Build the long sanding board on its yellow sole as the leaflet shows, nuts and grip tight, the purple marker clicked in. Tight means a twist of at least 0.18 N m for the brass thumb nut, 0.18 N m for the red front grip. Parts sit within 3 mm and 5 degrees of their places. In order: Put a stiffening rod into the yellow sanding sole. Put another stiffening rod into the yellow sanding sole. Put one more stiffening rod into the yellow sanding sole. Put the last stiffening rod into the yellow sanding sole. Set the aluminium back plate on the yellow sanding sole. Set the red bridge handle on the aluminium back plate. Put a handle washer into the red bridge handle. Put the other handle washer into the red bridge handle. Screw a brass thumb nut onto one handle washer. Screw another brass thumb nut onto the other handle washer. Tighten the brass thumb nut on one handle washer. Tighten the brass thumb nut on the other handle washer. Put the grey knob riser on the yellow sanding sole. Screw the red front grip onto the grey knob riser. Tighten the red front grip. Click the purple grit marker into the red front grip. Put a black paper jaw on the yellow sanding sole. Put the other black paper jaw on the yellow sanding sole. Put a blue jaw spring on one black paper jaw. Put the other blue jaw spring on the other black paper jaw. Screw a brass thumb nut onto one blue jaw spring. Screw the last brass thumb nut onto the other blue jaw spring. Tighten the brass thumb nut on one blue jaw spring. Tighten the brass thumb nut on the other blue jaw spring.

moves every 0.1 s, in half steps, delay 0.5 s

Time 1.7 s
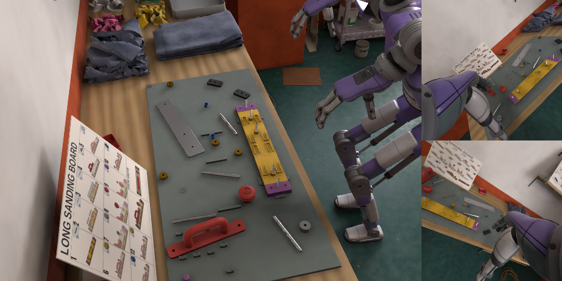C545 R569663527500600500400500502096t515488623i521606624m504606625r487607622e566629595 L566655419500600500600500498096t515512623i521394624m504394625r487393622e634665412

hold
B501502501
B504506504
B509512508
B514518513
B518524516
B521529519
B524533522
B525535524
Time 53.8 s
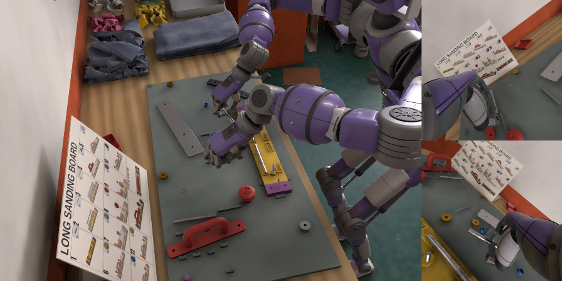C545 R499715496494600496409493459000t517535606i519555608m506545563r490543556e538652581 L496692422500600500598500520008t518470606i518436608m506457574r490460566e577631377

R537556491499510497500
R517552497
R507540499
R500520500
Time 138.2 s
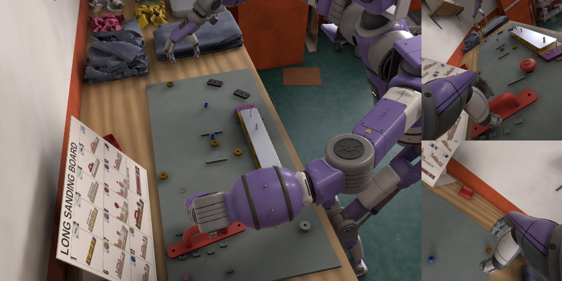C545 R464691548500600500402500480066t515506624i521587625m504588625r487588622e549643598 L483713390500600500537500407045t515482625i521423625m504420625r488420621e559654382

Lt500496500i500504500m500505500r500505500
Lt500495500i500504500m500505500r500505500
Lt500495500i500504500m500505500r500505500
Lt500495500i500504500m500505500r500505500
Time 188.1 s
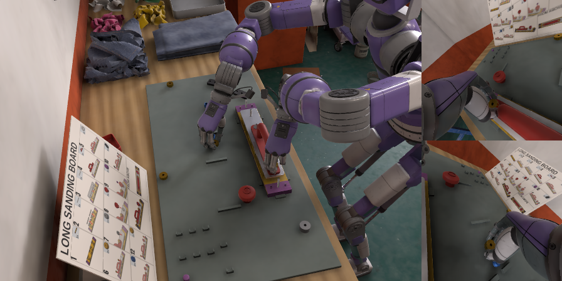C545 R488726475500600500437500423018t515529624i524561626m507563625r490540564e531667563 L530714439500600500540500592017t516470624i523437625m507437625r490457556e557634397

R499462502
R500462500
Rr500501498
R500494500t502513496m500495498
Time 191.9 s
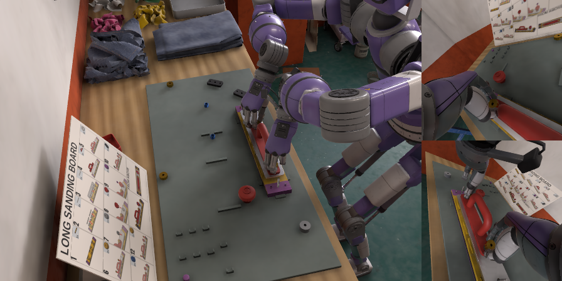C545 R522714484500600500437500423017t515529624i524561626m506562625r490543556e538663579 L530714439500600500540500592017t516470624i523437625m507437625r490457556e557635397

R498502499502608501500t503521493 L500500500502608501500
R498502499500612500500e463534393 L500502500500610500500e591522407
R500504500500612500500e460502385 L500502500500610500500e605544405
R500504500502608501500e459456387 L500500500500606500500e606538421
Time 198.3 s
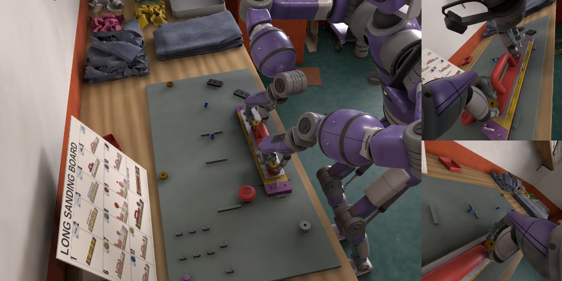C545 R522715484500600500431500572018t515529624i524562625m506562625r490542557e524639533 L531714439500600500586500449017t515469624i524436625m506437625r490458556e590633370

R502498501500388500500t500497500m500506500r500499506e516466586 L497498501499386502500i500496500m500495499r500501506
R500496500500388500500m500503500 L497496501499386502500i500499500m500498500
R500500500498388499500i500501500r500500505e530478604 L497500501499388502500r500500505e402518580
R502502501498388499500e536498609 L499502502498386499500
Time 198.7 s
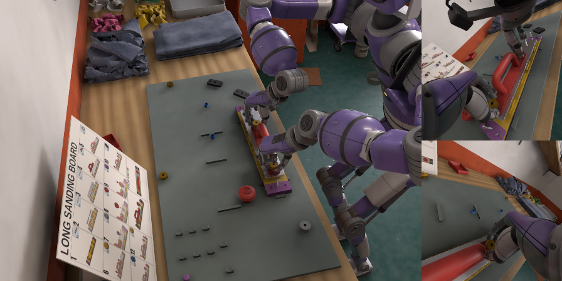C545 R522715484500600500420500560022t515527625i524564625m506564625r490541558e524638535 L531714439501600500593499464022t515471624i524434625m506434626r490459557e589637370

R502498501498392499500 L497498501498390499500e428506581
R499496502497424501500e525494555 L500498500498424499500r500500501e453492555
R498496499497466501500 L500498500497464501500
hold
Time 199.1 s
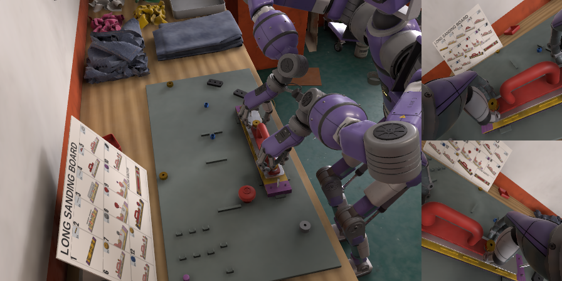C545 R522714484500600501401500486033t515523625i524570625m506571626r490540563e527631552 L531714439500600501592499540033t515477624i524429625m506428625r490460563e573642379

hold
R498500499t500503500i500499500m500498500 L498500499t500499500i500501500m500501500
Rt500506500i500495500m500495500e500512509 L496500498498502499500t500496500i500504500m500505500
Rt500506500m500495500
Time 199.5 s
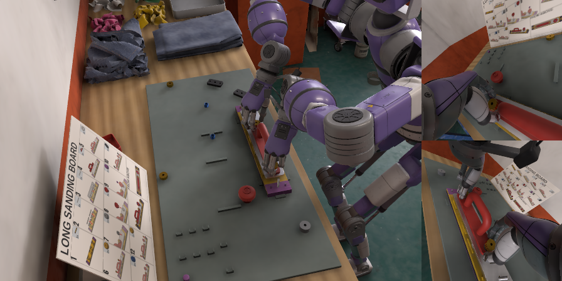C545 R522714484499600500435500424033t515523625i524570625m506571626r490540566e534629568 L530714439500600501543499590033t515477624i524429625m506429625r490460566e559643393

Rt500506500i500495500m500495500e500516504 L498500499500502500500t500496500i500504500m500505500
R498500499500502500500t500501500i500495500m500495500 Lt500497500i500504500m500505500
R498500499500504500500i500495500m500495500 L500500500500504500500t500497500i500504500m500505500
R498500499500510500500t500500499i500495500m500494500 L500500500500510500500t500501500i500505500m500505500
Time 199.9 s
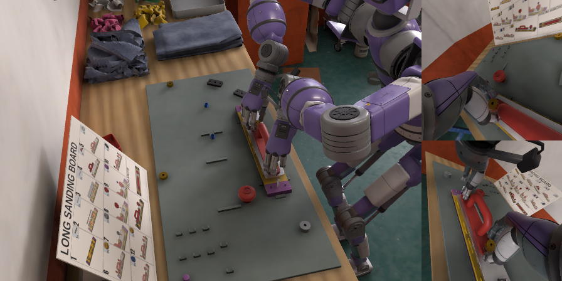C545 R522714484499600500437500423032t515523625i524570625m506571625r490540566e534630569 L530714439500600500539500592032t515477624i524430625m506429625r490460566e558643394

R500500500500522500500i500499500m500494500 L500500500500520500500i500505500m501500500
R500502500500554500500t500506499i500498499m500498499 L500500500500554500500i500505500e526484468
R500502500501590498500t501515497i499495498m500495497r500500498e466524439 L502500501500590500500t500495499i499502499m500503499
R503500499500606500500t503522494i498491497m500492495r500500497 L503500499500606500500t501487497i498505498m499508497r500500498
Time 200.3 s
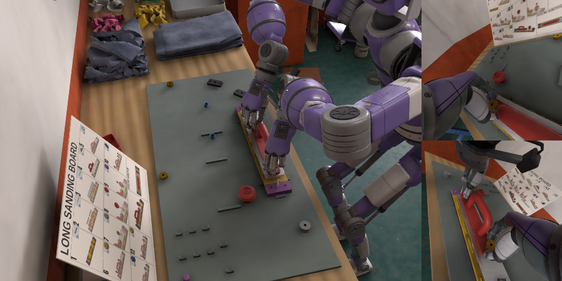C545 R522714484500600500436500423022t515528625i524564625m506565626r490540566e534632571 L530714439500600500540500591023t515473624i524434625m506435625r490460566e558643394

R501500498502612501500t503523493i498489497m500490495e463520393 L503500499502612501500t502479494i498509496m499511495r500500497e589480420
R498500499502610501500m499489495r500500497e472516393 L503502499503610499500t501479494i498510497m500510496
R498500499502612501500r500500497e480514394 L503500499501612498500i498511496r500500497
R498500499502606501500t504523492e489518414 L501500498500606500500t500481494m500510496r500500497
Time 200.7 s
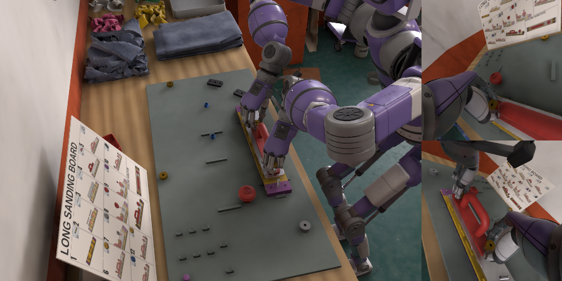C545 R521714484500600500422500438020t514526624i524562626m506561626r490540566e532635568 L530714439500600500558500581021t515474624i524439626m507436626r490460566e561642391

R500500500502602501500t505523492r500500497e496496417 L501502498502602501500
R501500498502570501500e500482443 L501500498502568501500r500500497e532484488
R501500498502530501500 L499500497502528501500
R498500499i498489496r500501498 L499500497
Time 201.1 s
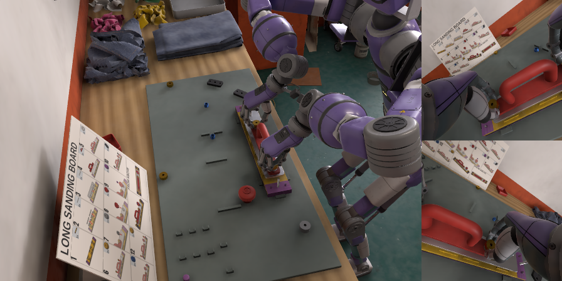C545 R522714484501600500401501511017t514529624i524561625m506561625r490540563e525639549 L530714439501600500599500516017t516470624i524439625m506438625r490460563e578637376

R498500499 Lt499483495i499510497m499510496r500499498
Rt503519494i498490496m500491496 Lt499490497i499507498m500506498
Rt501508498i499496499m500496499r500499500 L501500498501498498500t499496499i499503499m500503499r500500499
R498500499500498500500t500499500i500501500m500501500r500499501 L501500498501496498500t500501500i499500500m501500500r500501501e504512495
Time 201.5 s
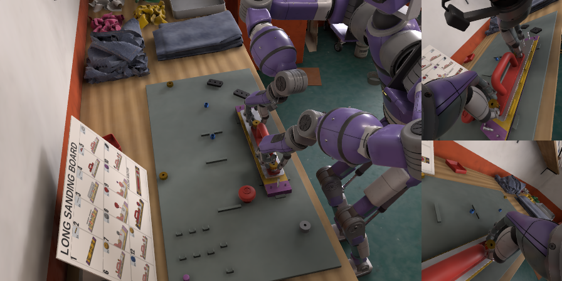C545 R522715484500600500429500570016t514530624i524561626m505561625r490540559e524640533 L530714439500600499588500452017t516470624i524438625m506438625r490460560e589633371

R498500499500494500500i500501500 L501502498500492500500t500501500i500499500m500499500
R500500500500486500500t500499500i500502500m500502500 L501502498500484500500t500502500i500499500m500499500
R500500500500452500500t501499500i500503500m500502500 L500502500501454498500t500502500i500498500m500498500e490540498
R498500499498414499500t501496500i500505500m500505500r500500501e504472548 L500502500501416498500t500504500i499496499m500496499r500500501
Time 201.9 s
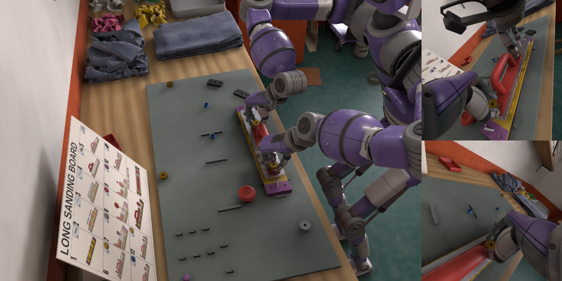C545 R522714484500600500431500572017t514529624i524561625m505561625r490541557e524639532 L530714439500600500586500449017t516470624i524438625m506438625r490459557e590633370

R500500500498394499500t501493500i500508500m500508500r500500504 L500500500500392500500t500504500i499493499m500492499r500500504
R502498501500390500500m501507500r500500505e515470588 L498496504499388502500t499504500i499493499r500500505
R502500501500388500500t500498500m501504500r500500505 L498498504497386501500i500497500m500497500r500500505e392508572
R500500500500386500500t500501500r500500504e531476606 L499500502497386501500r500500504e396500582
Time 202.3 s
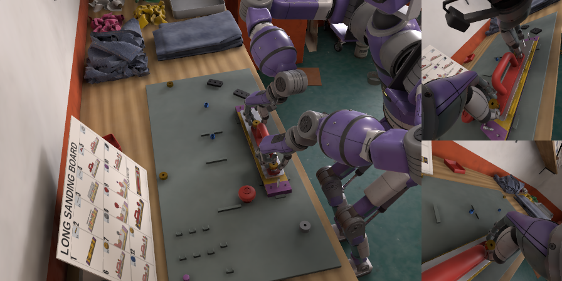C545 R521714484500600500425500566021t514527625i524563626m505563626r490540558e524639533 L530714438500600500591500458021t516472624i524435626m506436626r490460558e590636370

R502500501498386499500t500502500r500500503e537496607 L499500502497388501500
R502498501498392499500 L499500502498392499500e429504580
R499498502497426501500e525494555 L499500502498426499500e454494558
L499498502498466499500
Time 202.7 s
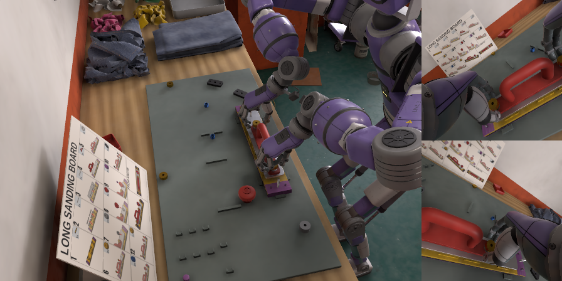C545 R522714484500600501400500496035t515521625i524571626m506571626r490540562e526633546 L530714439500600501595499531033t515477624i523428625m506428625r490460563e579643375

R500502500499494497500i499499500
hold
hold
Rt500502500i500498500m500498500 Lt500499500m500501500
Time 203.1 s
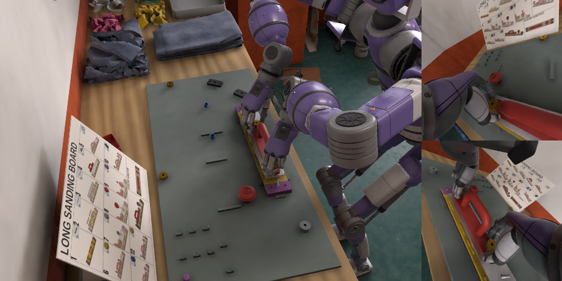C545 R522714484499600501432500427034t515522625i524571626m506571626r490540566e532630566 L530714439499600501546500589033t515477624i523429625m506429625r490460566e561645390

Rt500505500i500494500m500494500e500516509 Lt500496500i500503500m500505500
Rt500505500 L500500500500502500500
R500500500500502500500t500505500i500494500m500494500e500518509 Lt500496500i500503500m500505500
Rt500505500i500494500m500494500e500512504 L500500500500502500500t500497500i500503500m500505500
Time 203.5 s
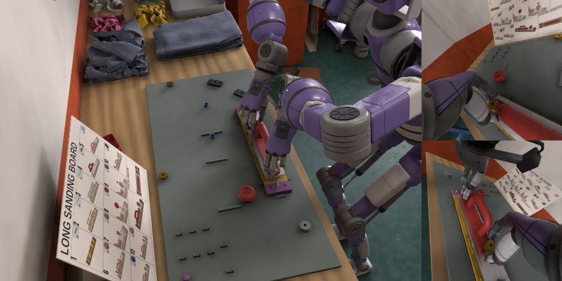C545 R522714484500600500437500422033t515522625i523571626m506571626r490540566e534629569 L530714439500600500539500592033t515477624i523429625m506429625r490460566e558644394

R500502500500504500500t500500499i500494500m500494500 L500500500500504500500t500497500i500503500m500505500
R500500500500510500500t500499500i500498500m500494500 L500498500500510500500t500497500i500503500m500502500
R500500500500522500500t501509498i499496499m500496498 L500500500500520500500t500496500i500503500m500499499e508488493
R502502501500554500500t502518495i499493497m500494496r500500497 L500500500500554500500t500501500i500503500m500499499
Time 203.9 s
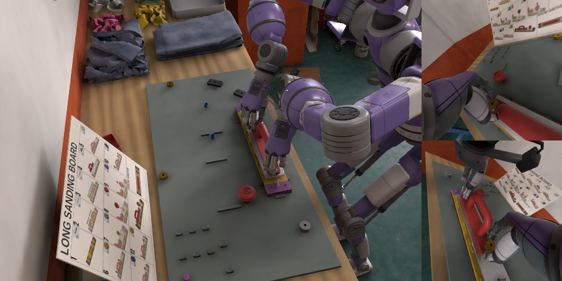C545 R522714484500600500437500423024t515527625i523565626m506566626r490540566e534631570 L530714439500600500540500592026t515474624i523432625m506433625r490460566e558644394

R499502502500588500500t502524492i498490496m500491494e468524439 L500500500500588500500i500504500m500499500e550474444
R500500500500606500500t502522493i498489496r500500497 L501502498500606500500t499499500i500499500
R498500499502610501500i498488496m499489496r500500497e464520396 L501500498500610500500t500490498i500502499m500504499r500500499e589486424
R498500499502610501500e472510388 L503500499500610500500t501482495i499506498m500507497r500500497
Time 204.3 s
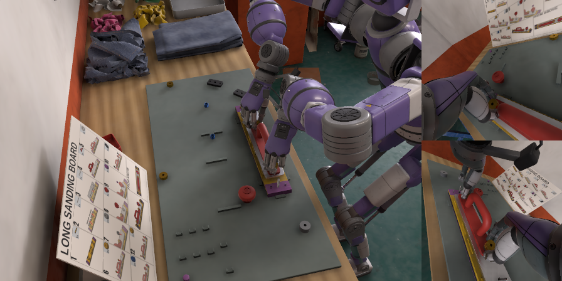C545 R522714484500600500432500427020t515526624i524562626m506562627r490540566e534633571 L530714439500600500545500589021t515472624i523435625m506436626r490460566e558644393

R498500499502610501500t503522493r500500497 L501500498502610501500t502478493i499510497m499510496
R500500500502606501500e489522414 L501500498503606499500t501480493r500500497e583482457
R500500500502602501500r500501497e496496417 L501500498503602499500r500500497
R500500500502570501500e501480441 L498498499502570501500i498510497
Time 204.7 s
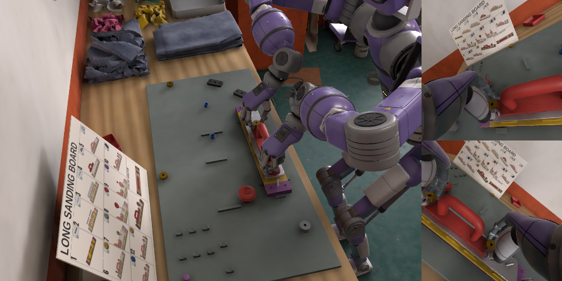C545 R522715484501600499402501481017t514530624i524562625m507562625r490540563e528638560 L530714439500600500589500546021t515472624i523436625m506435625r490460566e568640384

R500500500502532501500 Lr500500497
Rt504522493r500501498 L498498499502506501500t500481494r500499497
hold
hold
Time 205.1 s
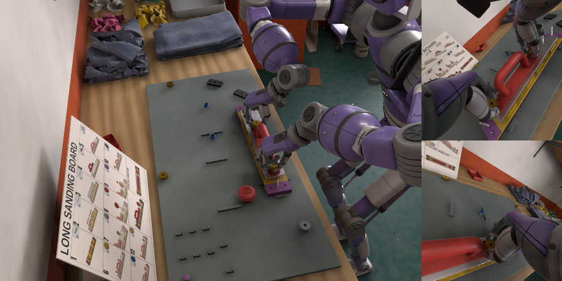C545 R522715484500600499416501555017t514530624i524561625m506562626r490540559e524642540 L531715439501600499595499470017t516468624i524437625m505436625r490460562e586637371

R500500500500498500500t503519494i498491497m500491496r500501499 L498498499500498500500t499484494i499509497m501507497r500499499e500506500
R500500500500496500500t501508498i499496499m500496498r500501500 L498498499500496500500t500493498i499504499m500503499e504512495
R500500500500492500500t500499500i500501500m500501500r500500501 L500500500500492500500t500501500i500499500m500499500r500500501e501516498
R498500499500480500500t500499500r500499501 L500500500500480500500r500501501e499522497
